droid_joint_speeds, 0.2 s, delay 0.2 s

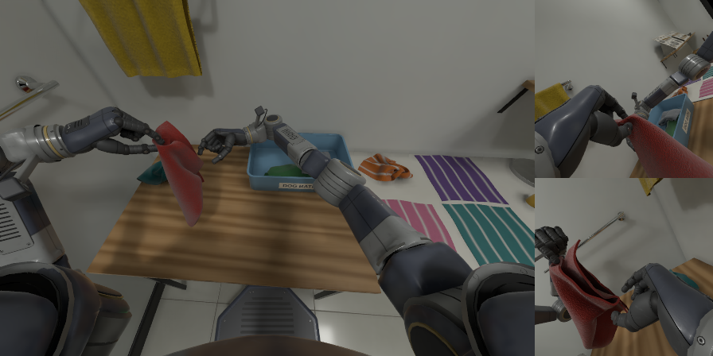R joints -12 71 -56 18 137 -84 -25, 503 185 222, -82 52 -25, 49 85 17, 24, tips 15 20 124, 15 73 125, 6 43 74, -10 40 66, -22 39 60. L joints 74 50 -35 105 114 -86 -37, 414 251 346, 36 -59 -72, -37 62 -69, 0, tips 17 -39 123, 16 -57 124, 6 -45 62, -10 -43 56, -22 -42 51. Torso joints 502. Base. Head 0 52. Camera 109 2 616, 61 0 -79, 0 -100 0

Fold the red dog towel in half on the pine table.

[0.04, -0.08, -0.01, 0.26, -0.03, 0.14, 0.10, 0.76, 0.000, 0.000, 0.000, 0.000, 0.000, 0.000, 0.000, 0.000, 0.000, 0.000, 0.000, 0.000, 0.000, 0.000, 0.000, 0.00, 0.00, 0.00, -0.02, 0.00, 0.00, -0.01, 1.00, 0.000, 0.000, 0.000, 0.000, 0.000, 0.000, 0.000, 0.000, 0.000, 0.000, 0.000, 0.000, 0.000, 0.000, 0.000, 0.000, 0.000, 0.000, 0.00, 0.00, 0.00]
